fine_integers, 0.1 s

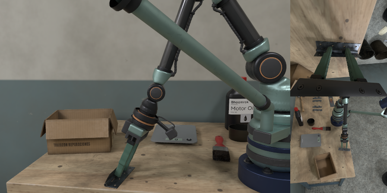R 260 304 23, 27 31 -91, -60 79 9, 36. Camera -316 644 340, 79 -58 -17, -59 -81 -1
26043,30358,2305,-8606,26298,3055,3623

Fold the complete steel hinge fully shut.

25559,29960,4601,-8554,26588,2945,3625
